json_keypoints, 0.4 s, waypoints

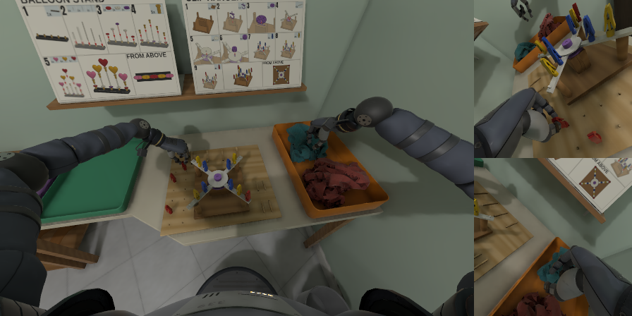R 564 -287 221, 0 0 -100, 95 32 0, 8, tips 15 31 125, 16 63 126, 6 44 74, -10 40 66, -21 39 60. L 589 247 79, 0 -1 -100, -16 99 -1, 0, tips 14 -35 124, 16 -56 125, 6 -44 70, -10 -40 62, -21 -40 55. Base. Head 0 49. Camera 128 0 635, 66 0 -75, 0 -100 0
{"right": {"points": [563.9, -286.7, 340.6, 550.7, -290.9, 220.6, 576.9, -282.2, 220.6], "thumb": [15.2, 30.7, 124.9], "index": [15.7, 63.0, 125.6], "middle": [5.8, 43.6, 74.1], "ring": [-9.8, 39.9, 65.8], "little": [-21.4, 38.7, 59.6]}, "left": {"points": [588.5, 247.8, 198.9, 587.0, 257.0, 78.9, 590.3, 237.3, 79.0], "thumb": [14.5, -34.9, 124.1], "index": [16.0, -55.9, 125.4], "middle": [6.2, -43.5, 69.5], "ring": [-9.7, -39.7, 61.8], "little": [-20.6, -39.5, 55.3]}, "base": [0.0, 0.0, 0.000], "head": [0.000, 0.853]}

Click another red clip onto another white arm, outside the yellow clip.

{"right": {"points": [563.3, -287.4, 341.1, 551.0, -291.3, 221.0, 576.2, -282.6, 221.1], "thumb": [14.4, 31.5, 124.0], "index": [15.6, 62.8, 125.6], "middle": [6.6, 42.9, 73.3], "ring": [-9.8, 40.0, 66.0], "little": [-21.2, 38.7, 59.6]}, "left": {"points": [589.3, 235.2, 287.6, 587.5, 244.8, 167.6, 590.7, 225.0, 167.6], "thumb": [16.0, -48.8, 119.6], "index": [18.2, -42.9, 120.6], "middle": [6.2, -43.6, 65.2], "ring": [-9.7, -39.7, 58.8], "little": [-20.8, -40.1, 52.4]}, "base": [-0.1, 0.0, 0.000]}
